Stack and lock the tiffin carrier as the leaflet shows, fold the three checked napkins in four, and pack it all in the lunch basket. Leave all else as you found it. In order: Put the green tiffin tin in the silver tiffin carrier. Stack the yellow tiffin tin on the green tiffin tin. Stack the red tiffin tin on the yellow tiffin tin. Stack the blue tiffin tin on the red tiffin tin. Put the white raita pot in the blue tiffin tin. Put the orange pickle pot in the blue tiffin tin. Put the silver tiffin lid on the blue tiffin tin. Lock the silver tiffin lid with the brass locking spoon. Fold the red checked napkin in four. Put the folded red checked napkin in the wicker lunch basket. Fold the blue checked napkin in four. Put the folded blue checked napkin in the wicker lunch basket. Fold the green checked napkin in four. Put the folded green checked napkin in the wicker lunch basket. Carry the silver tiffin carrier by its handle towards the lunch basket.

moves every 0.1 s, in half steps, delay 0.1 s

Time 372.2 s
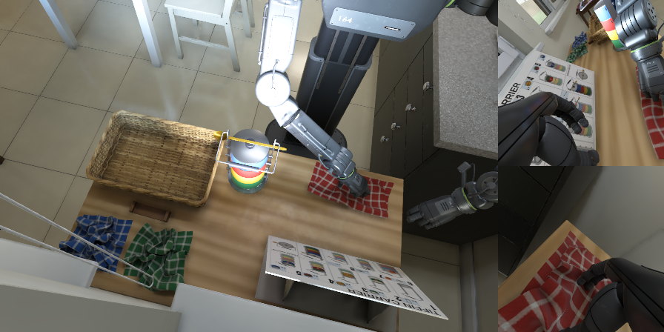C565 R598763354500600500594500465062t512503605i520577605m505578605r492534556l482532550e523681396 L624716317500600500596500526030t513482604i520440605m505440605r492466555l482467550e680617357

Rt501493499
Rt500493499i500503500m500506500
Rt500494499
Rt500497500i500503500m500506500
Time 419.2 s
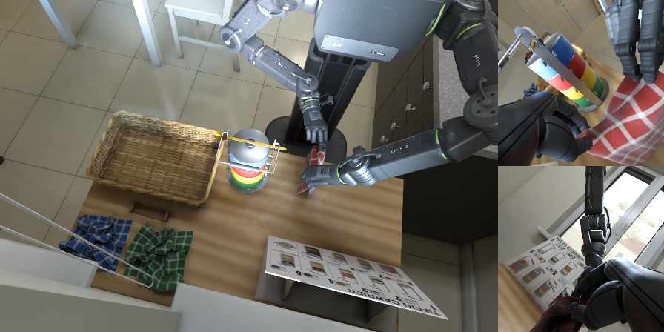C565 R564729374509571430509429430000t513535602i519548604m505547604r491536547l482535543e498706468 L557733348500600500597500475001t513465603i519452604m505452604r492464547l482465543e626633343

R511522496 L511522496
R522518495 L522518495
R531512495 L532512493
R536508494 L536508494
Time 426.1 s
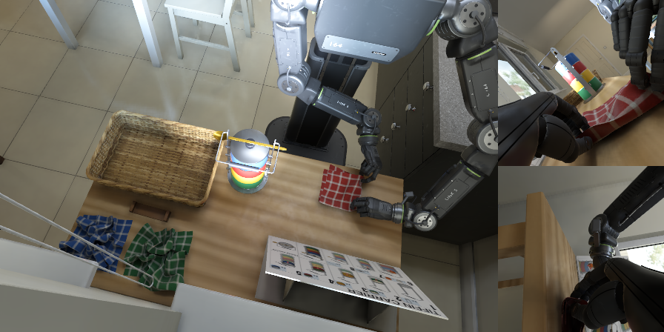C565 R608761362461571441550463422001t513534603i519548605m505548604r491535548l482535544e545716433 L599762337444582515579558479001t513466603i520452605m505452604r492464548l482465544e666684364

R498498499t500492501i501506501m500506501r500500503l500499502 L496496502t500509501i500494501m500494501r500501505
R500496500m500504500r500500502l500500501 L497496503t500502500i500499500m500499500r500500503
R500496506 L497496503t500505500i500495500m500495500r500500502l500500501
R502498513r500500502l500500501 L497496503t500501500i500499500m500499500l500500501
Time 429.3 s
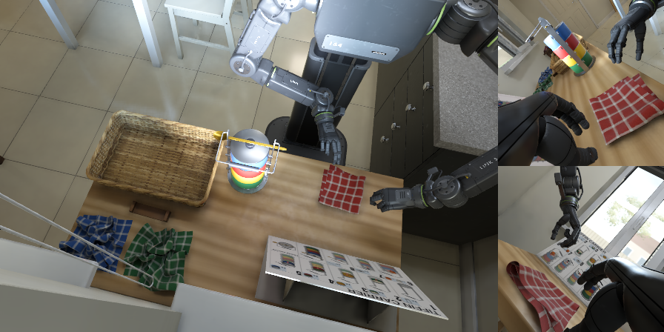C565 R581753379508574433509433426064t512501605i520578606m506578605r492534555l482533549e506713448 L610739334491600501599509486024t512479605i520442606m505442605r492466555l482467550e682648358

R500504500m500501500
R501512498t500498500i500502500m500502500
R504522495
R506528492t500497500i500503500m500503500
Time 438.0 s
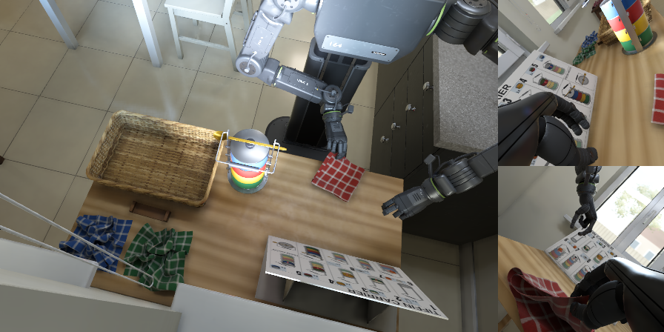C565 R586752380506580441509441420000t513536603i519547604m505547604r492536547l482535543e511715450 L611726325492600497592509538024t512479605i520442606m505442605r492466555l482467550e690644366

Le510528513
Le510524513
Le508524512
Le508522512
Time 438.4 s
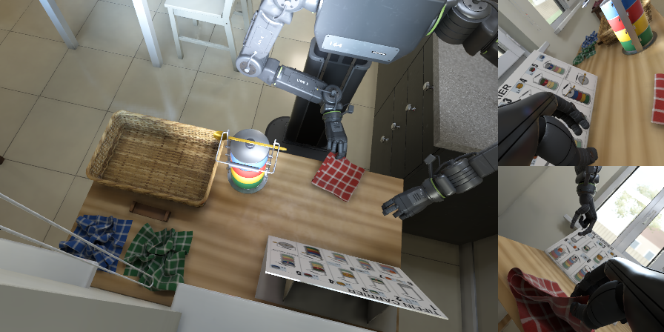C565 R586752380506580441509441420000t513536603i519547604m505547604r492536547l482535543e511715450 L611726325492600497592509538024t512479605i520442606m505442605r492466555l482467550e692649368

Le507526514
hold
Le505524512
hold
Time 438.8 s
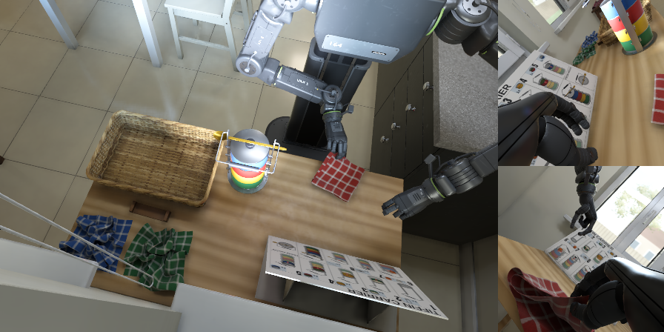C565 R586752380506580441509441420000t513536603i519547604m505547604r492536547l482535543e511715450 L611726325492600497592509538024t512479605i520442606m505442605r492466555l482467550e693652370

R499498502 Le505524512
Le502522510
Le504526514
Le502526513
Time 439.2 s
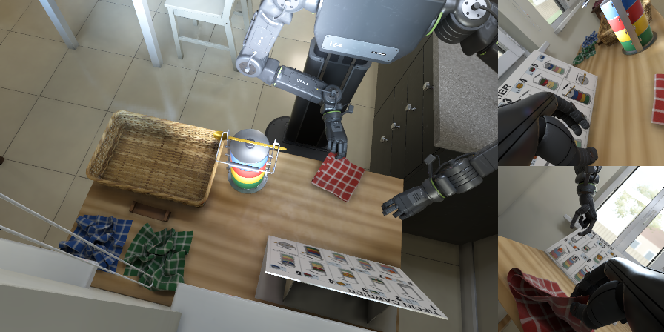C565 R586752380506580441509441420000t513536603i519547604m505547604r492536547l482535543e511715450 L611726325492600497592509538024t512479605i520442606m505442605r492466555l482467550e694656372

hold
Le502524513
hold
Le500528513
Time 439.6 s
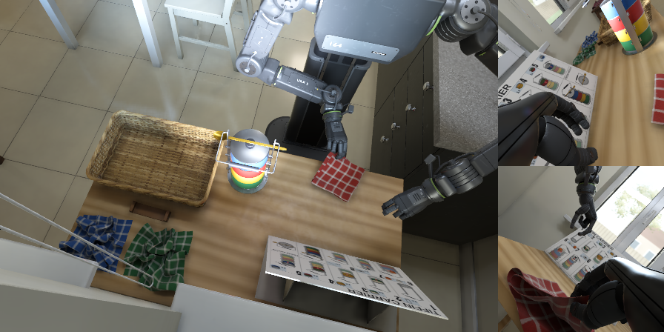C565 R586752380506580441509441420000t513536603i519547604m505547604r492536547l482535543e511715450 L611726325492600497592509538024t512479605i520442606m505442605r492466555l482467550e694660374

hold
Le500526513
Le500526513
Le498528514
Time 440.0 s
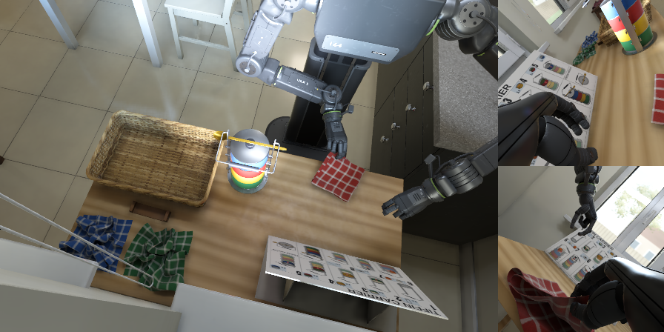C565 R586752380506580441509441420000t513536603i519547604m505547604r492536547l482535543e511715450 L611726325492600497592509538024t512479605i520442606m505442605r492466555l482467550e694663376

Le497528513
Le497526513
Le497526513
Le495526512
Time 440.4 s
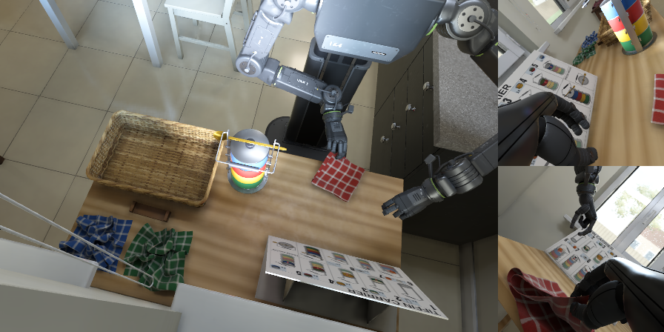C565 R586752380506580441509441420000t513536603i519547604m505547604r492536547l482535543e511715450 L611726325492600497592509538024t512479605i520442606m505442605r492466555l482467550e694668378

Le494530513
Le493530515
Le493530515
Le491532516
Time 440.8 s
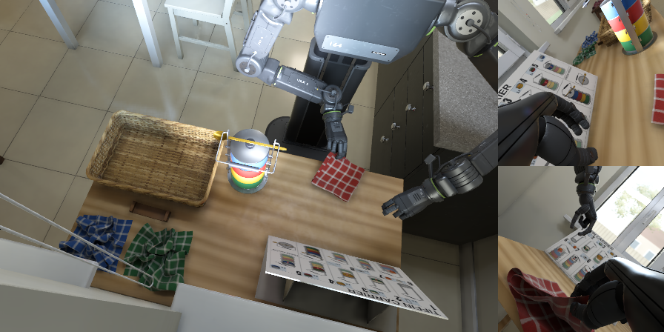C565 R586752380506580441509441420000t513536603i519547604m505547604r492536547l482535543e511715450 L611726325492600497592509538024t512479605i520442606m505442605r492466555l482467550e693673381

Le490534515
Le489536517
Le486536517
Le485538518
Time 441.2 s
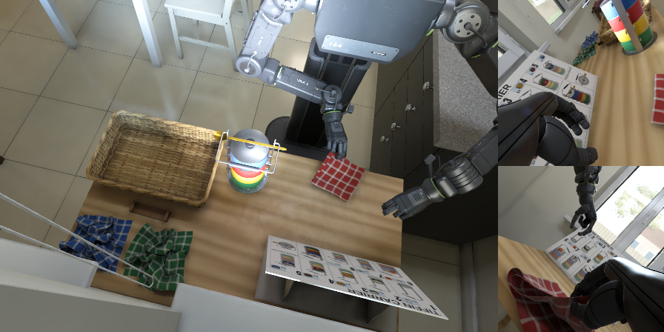C565 R586752380506580441509441420000t513536603i519547604m505547604r492536547l482535543e511715450 L611726325491600497592509538024t512479605i520442606m505442605r492466555l482467550e691679383

Le482538519
Le479538519
Le477540518
Le476540519
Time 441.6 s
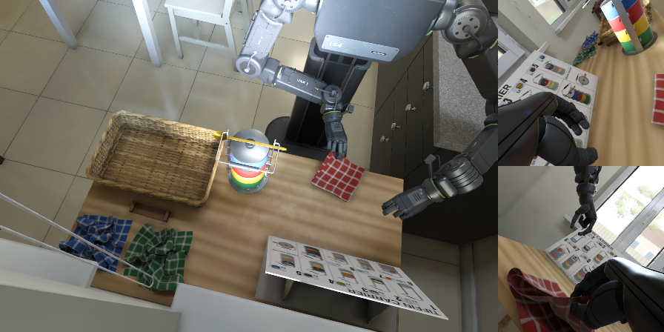C565 R586752380506580441509441420000t513536603i519547604m505547604r492536547l482535543e511715450 L611726325491600497592509538024t512479605i520442606m505442605r492466555l482467550e689685387

Le473542519
Le470540520
Lt500501500e468540520
R497490503504502501500 L497492497498490499500
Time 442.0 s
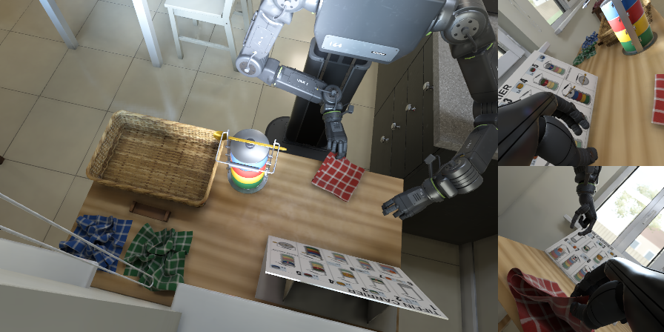C565 R586752380506580441509441420000t513536603i519547604m505547604r492536547l482535543e511715450 L611726325491600497592509538024t512479605i520442606m505442605r492466555l482467550e684692390

R495476503510504501500 L495484490497478500500
R492466506513506500500 L493476484499468502500i500499500m500499500
R491462511516506500500 L490474481497464503500
R490462512516508500500 L488472480497462503500t500501500
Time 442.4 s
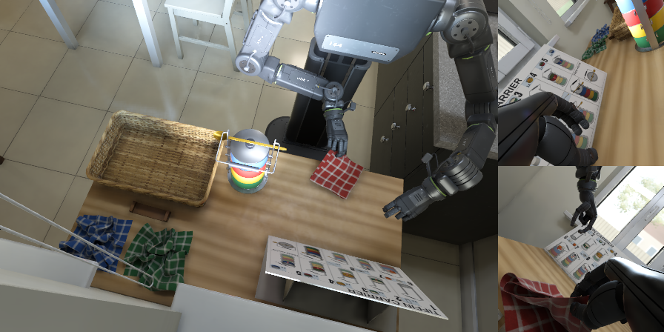C565 R585748380504584445507445417000t513535603i519547604m505547604r492536547l482535543e511715451 L611724323491600495586510550025t512480605i520442606m505442605r492466555l482467550e681696392

R491464516516510500500 L486472480496462502500e457536508
R490466518514510502500e519500537 L486472480496462502500i500499500m500499500e422560518
R490466518514510502500e527498549 L487474481497462503500e393572525
R491470516513508500500e528496550 L490476484497466503500e391564523
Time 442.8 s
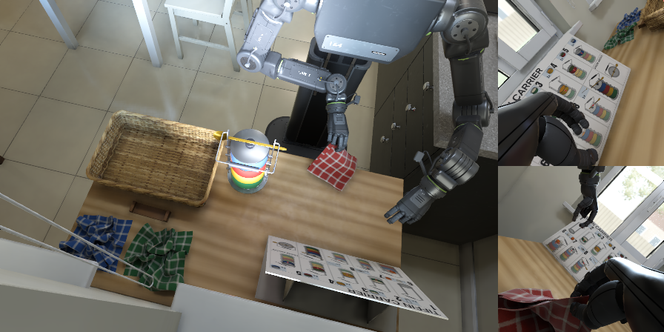C565 R584742383501589454503454411000t513535603i519547604m505547604r492536547l482535543e512714455 L609719319491599492573512568027t512480604i520441606m505441605r492466555l482467550e674702393

R493476515510506501500e525496539 L492480488499472502500e406546515
R500504497497498500500e495502490 L504500498500500497500t500501500
hold
hold
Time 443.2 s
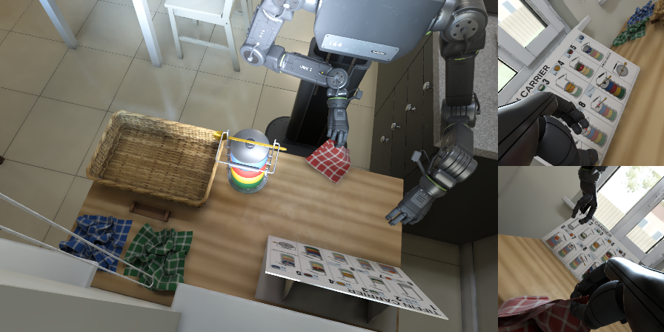C565 R583740384501590456501456410000t513535603i519547604m505547604r492536547l482535543e514714459 L609718318492599490569513571028t512481604i520440606m505440605r492466555l482467550e667706394

hold
hold
hold
hold
hold
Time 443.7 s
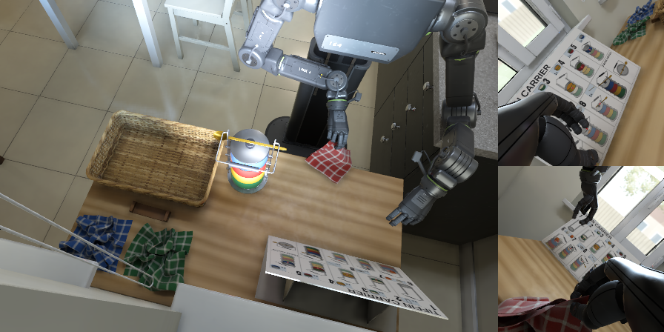C565 R583741384501590456502456410000t513535603i519547604m505547604r492536547l482535543e514714458 L609718318492599490569513571028t512481604i520440606m505440605r492466555l482467550e667706394

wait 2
L500498503
R500492503e502492501 L500492503e500494503
R500480503e502480501 L500480503e500482503
R500466503e500466500 L499464502e499466502
R499452502e500454500 L499452502e500454500
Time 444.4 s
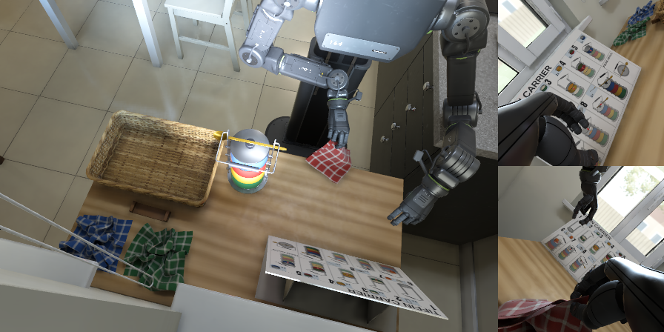C565 R583739384501590456502456410000t513535603i519547604m505547604r492536547l482535543e514713458 L609716318492599490569513571028t512481604i520440606m505440605r492466555l482467550e667705394

R499440502e500448500 L499440502e500448497
R499436502e502448501 L499436504e500446497
R499440502e502448501 L499438504e501448498
R499444502e500448500 L500444503e500448500
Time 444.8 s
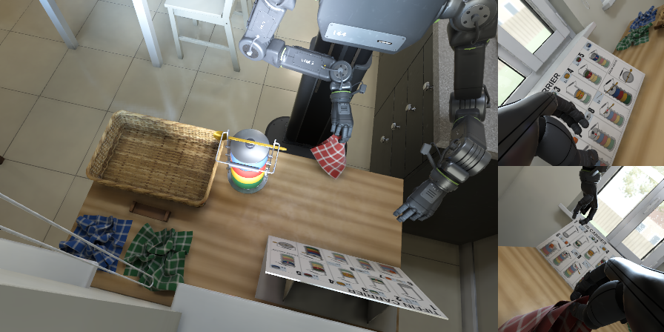C565 R583728384501590456502456410000t513535603i519547604m505547604r492536547l482535543e514705458 L609706318492599490569513571028t512481604i520440606m505440605r492466555l482467550e667696394

R499446504e500448500 L499446502e500448500
R499448504e500448500 L499446502e500448500
R500448503e500448500 L497446503e500448500
R499448502e501448498 L500448503e502448501
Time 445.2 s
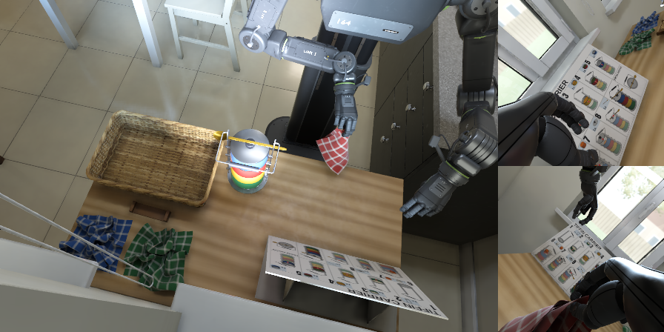C565 R583719384501590456502456410000t513535603i519547604m505547604r492536547l482535543e514695459 L609696318492599490569513571028t512481604i520440606m505440605r492466555l482467550e667687393

R499448502e501448498 L500448503e500448503
R499448502e500448500 L500448503e502448501
R499448502e500448500 L497448503e500448500
R499448502e500448500 L497448503e500448500
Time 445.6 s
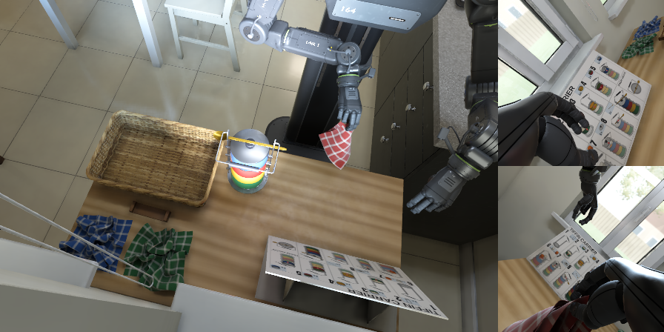C565 R583710384501590456502456410000t513535603i519547604m505547604r492536547l482535543e514686459 L609687318492599490569513571028t512481604i520440606m505440605r492466555l482467550e667678394

R500448503e500448500 L499448502e499448502
R500452503e500448500 L500452503e500448503
R500462503e498448499 L500460503e499452507
R499474502e498464499 L500474503e500466506
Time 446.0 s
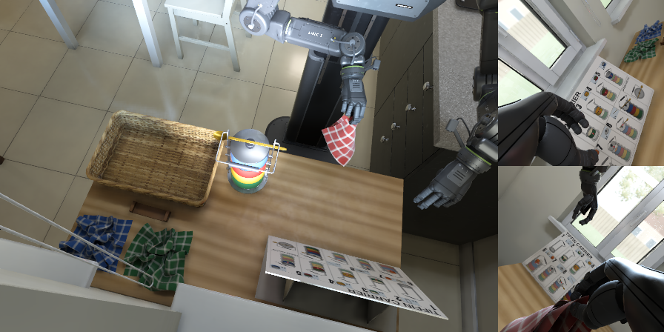C565 R583702384501590456502456410000t513535603i519547604m505547604r492536547l482535543e514677459 L609679318492599490569512571028t512481604i520440606m505440605r492466555l482467550e667669394

L499486502e500482503
hold
hold
hold
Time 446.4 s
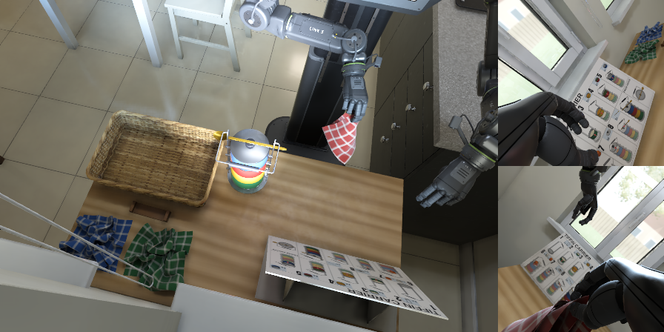C565 R583699383501590456502456410000t513535603i519547604m505547604r492536547l482535543e514673458 L609677318492599491569513571028t512481604i520440606m505440605r492466555l482467550e667665394

R499498504
hold
hold
hold
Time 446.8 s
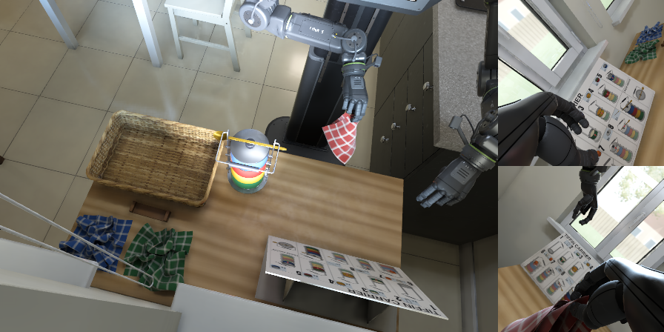C565 R583699384501590456502456410000t513535603i519547604m505547604r492536547l482535543e514673458 L609677318492599490569513571028t512481604i520440606m505440605r492466555l482467550e667665394

hold
hold
hold
hold
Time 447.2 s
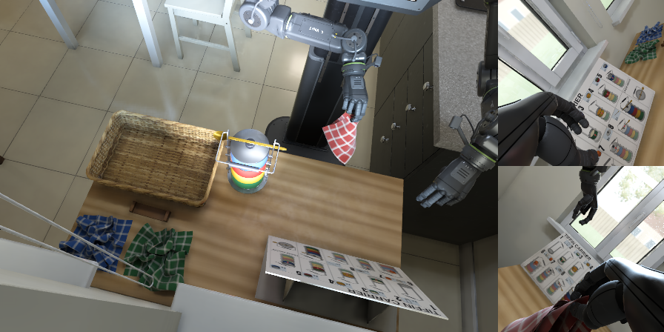C565 R583699384501590456502456410000t513535603i519547604m505547604r492536547l482535543e514673459 L609676318492599490569513571028t512481604i520440606m505440605r492466555l482467550e667665394

hold
hold
hold
hold
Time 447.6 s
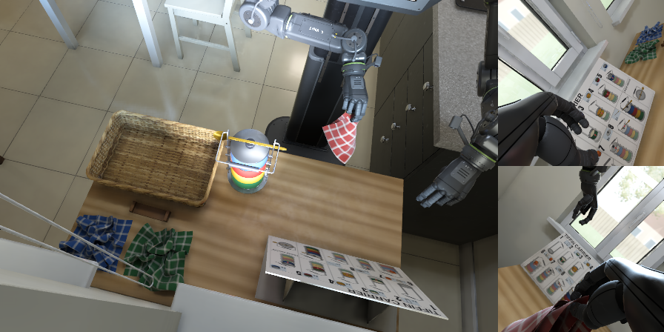C565 R583699384501590456502456410000t513535603i519547604m505547604r492536547l482535543e514673459 L609676318492599490569513571028t512481604i520440606m505440605r492466555l482467550e667665394

hold
L497498503499500502500
L490496505497506503500
L482494509496514505500
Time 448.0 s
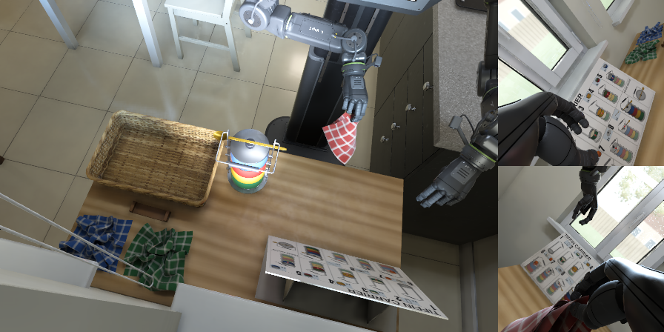C565 R583699384501590456502456410000t513535603i519547604m505547604r492536547l482535543e514673459 L609676318491599490569513571028t512481604i520440606m505440605r492466555l482467550e667665394

L470492511495522509500
L459490515492530512500e505496491
L448486519489538517500e506494490
L439480522485546521500e509490486
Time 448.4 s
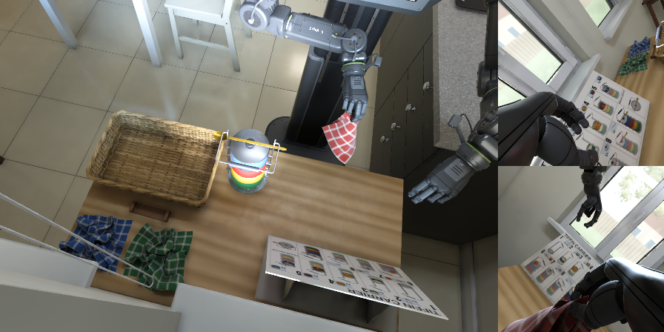C565 R583699384501590456502456410000t513535603i519547604m505547604r492536547l482535543e514673459 L603675319485598488578519560028t512481604i520440606m505440605r492466555l482467550e667665394

L433472527482550527500e508490488
L429466529477552533500e507490485
L427456527474550541500e509488484
L430448524471546546500e509488484
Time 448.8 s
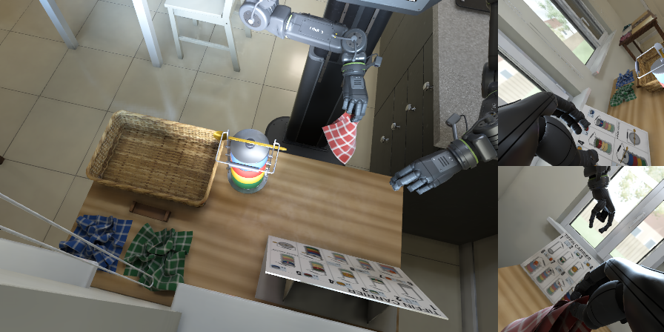C565 R583699384501590456502456410000t513535603i519547604m505547604r492536547l482535543e514673459 L591670323466593484587538532028t512481604i520440606m505440605r492466555l482467550e668663391

L435440521472538552500e510486482
L443434512469528555500e510484482
L454432498469516558500e513484482
L467432483472504558500e511482481
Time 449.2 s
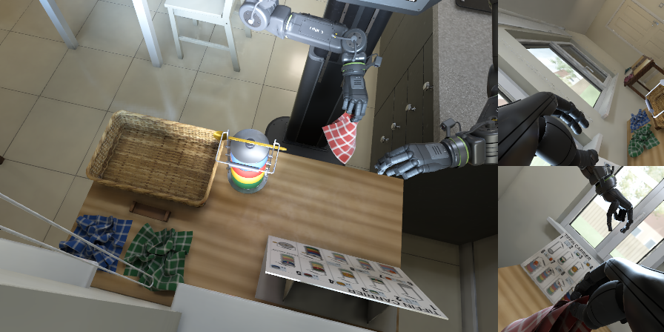C565 R583699384501590456502456410000t513535603i519547604m505547604r492536547l482535543e514673459 L579659326436575480575565504028t512481604i520440606m505440605r492466555l482467550e670660388

L481440463476488553500e511482481
L495454444481474547500e511482481
L509478424489460535500e513480482
L524504410496448520500e513480482
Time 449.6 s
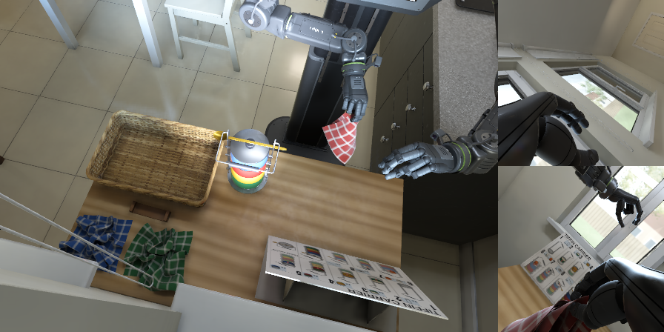C565 R583699384501590456502456410000t513535603i519547604m505547604r492536547l482535543e514673459 L575649318419548466552585497028t512481604i520440606m505440605r492466555l482467550e672657384

L539538402506442502500e514478483
L550570404514440486500e514478483
L561602413524442468500e517476483
L568630432530450452500e517476483
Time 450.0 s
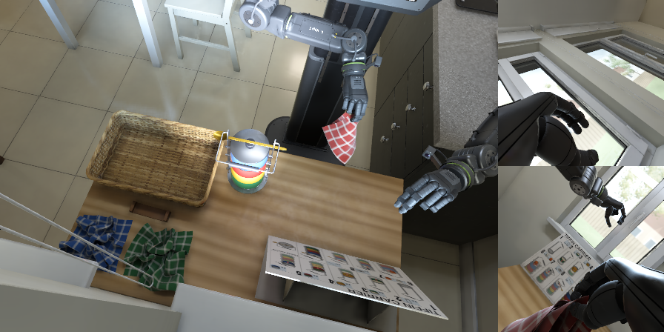C565 R583699384501590456502456410000t513535603i519547604m505547604r492536547l482535543e514673459 L583656300434549443549586517028t512481604i520440606m505440605r492466555l482467550e675653381

L576648457534462437500e519474484
L580658486538478424500e517472486
L581654516538498417500e517472486
L576642543540518419500e516472487
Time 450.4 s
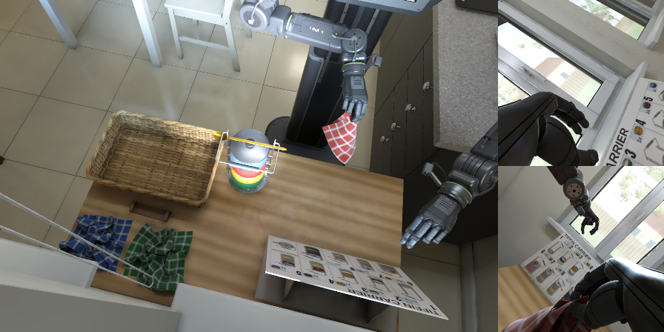C565 R583699384501590456502456410000t513535603i519547604m505547604r492536547l482535543e514673459 L597683293470578445569557544028t512481604i520440606m505440605r492466555l482467550e678649378

L572626566542534425500e516472487
L567606582543548437500e514472486
L559584594543558450500e515474489
L550562599541564464500e515474489
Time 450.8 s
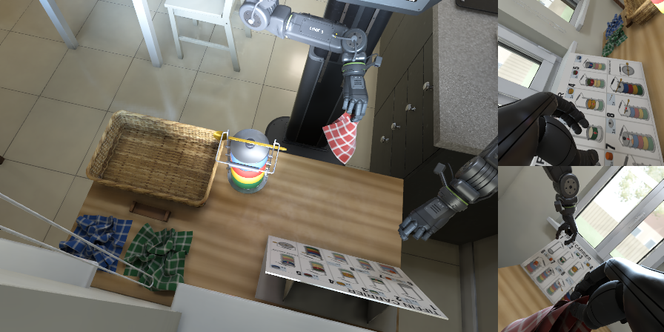C565 R583699384501590456502456410000t513535603i519547604m505547604r492536547l482535543e514673459 L611705304500595470593512536028t512481604i520440606m505440605r492466555l482467550e681644377

L541542600539566478500e512476489
L533522594535566493500e511478491
L526508587531562503500e508482494
L518496578528558513500e507484495
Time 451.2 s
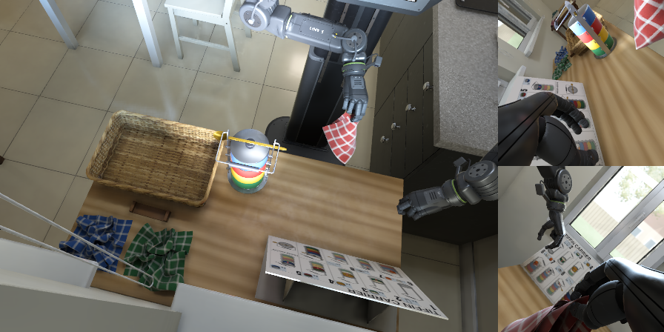C565 R583699384501590456502456410000t513535603i519547604m505547604r492536547l482535543e514673459 L618713322504599490600496498028t512481604i520440606m505440605r492466555l482467550e683640375

L513488568523550519500e507484495
L508480556519544524500e507486495
L505478546513536524500e505488497
L503478537510530522500e504492495
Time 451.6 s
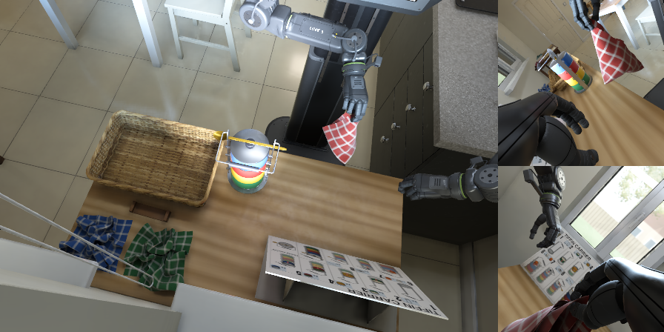C565 R583699384501590456502456410000t513535603i519547604m505547604r492536547l482535543e514673459 L620711334492600504594509468028t512481604i520440606m505440605r492466555l482467550e685637375

L501480527507522519500e503494497
L499486520506516515500e500496497
L500490513504508511500
hold
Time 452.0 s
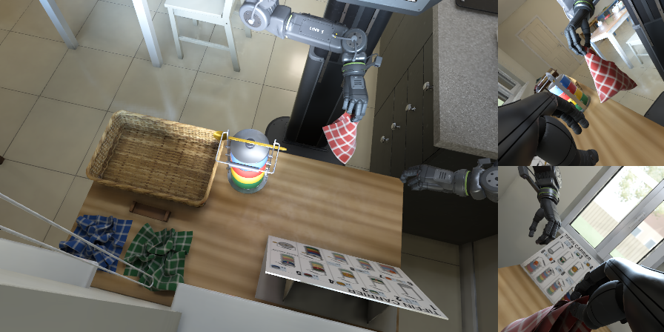C565 R583699384501590456502456410000t513535603i519547604m505547604r492536547l482535543e514673459 L620708338481598509588521457028t512481604i520440606m505440605r492466555l482467550e686636374

hold
L497498503
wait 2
R497500503500496500500 L490492502500496497500
R498498506502492501500 L483482501498492496500
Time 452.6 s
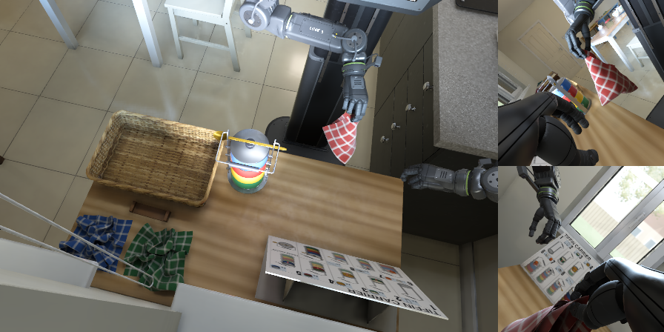C565 R583699384501590456502456410000t513535603i519547604m505547604r492536547l482535543e514673459 L620707339480597510587523457028t512481604i520440606m505440605r492466555l482467550e686636374

R496498507504484501500 L472470500498484493500
R495498509504478501500 L462460499498478490500
R494498510504476501500 L456454499498474490500
R494498510504474501500 L453454500498472490500
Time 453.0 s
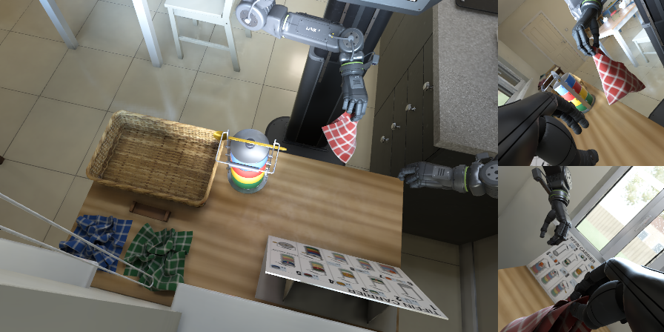C565 R583699384504591458509458410000t513535603i519547604m505547604r492536547l482535543e510672458 L616703338483598508591519464028t512481604i520440606m505440605r492466555l482467550e687633374

R495498512504474501500 L453454500498472490500
R495498512504474501500 L456454499498472490500
R495498512504474501500 L454452498498472490500
R494498510506474500500 L454454498498472490500
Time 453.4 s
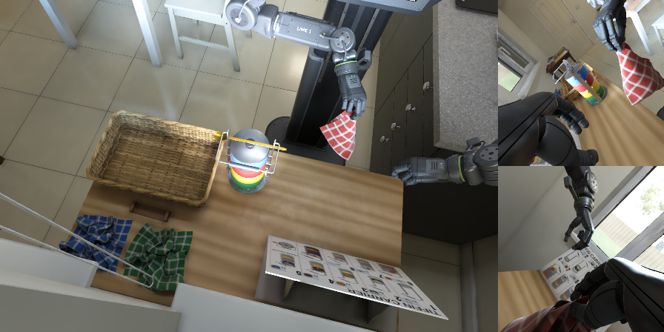C565 R582699386509592461523460411000t513535603i519547604m505547604r492536547l482535543e503670455 L609696338488599504597512479028t512481604i520440606m505440605r492466555l482467550e688630373

R494498510506474500500 L453452500498472490500
R494498510506474500500 L453452500498472490500e490482478
R495498509504474501500 L453454500498472490500e487482476
R497498510506476502500 L456456499498474490500
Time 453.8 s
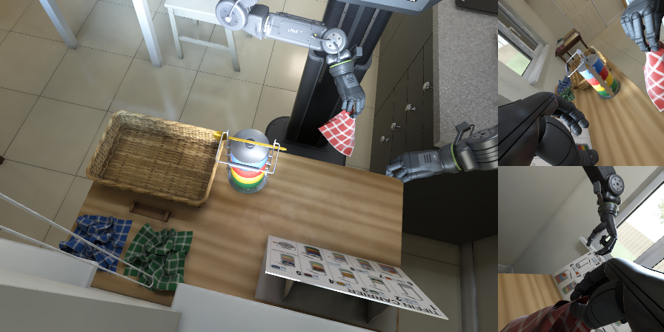C565 R582699388515593466539463416000t513535603i519547604m505547604r492536547l482535543e495666451 L600687337495600501600505498028t512481604i520440606m505440605r492466555l482467550e687626369

R497498510504480501500 L462462499499478492500
R496498507504484501500 L472470500500482494500
L483482501
R499498504500494500500 L493490502498494499500
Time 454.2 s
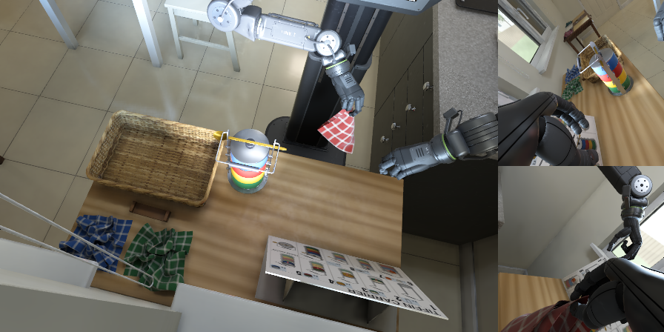C565 R581699389518594470548466419000t513535603i519547604m505547604r492536547l482535543e491665448 L594681336500600500600500510028t512481604i520440606m505440605r492466555l482467550e684625366

hold
hold
hold
hold
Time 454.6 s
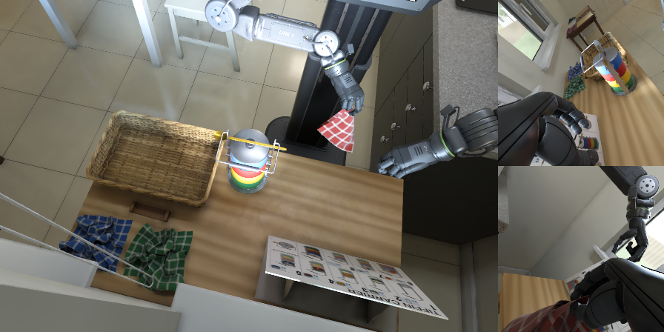C565 R581699390518594471550466421000t513535603i519547604m505547604r492536547l482535543e490664447 L594680336500600500599500512028t512481604i520440606m505440605r492466555l482467550e684625366

hold
hold
hold
hold
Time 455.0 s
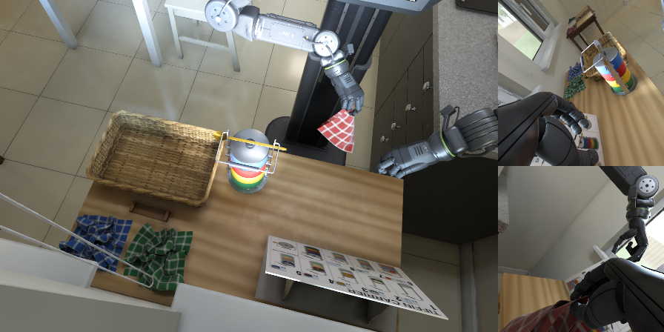C565 R581699389518594471550466421000t513535603i519547604m505547604r492536547l482535543e490664447 L594680336500600500599500512028t512481604i520440606m505440605r492466555l482467550e684625366

hold
hold
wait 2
B500496500
B500489500
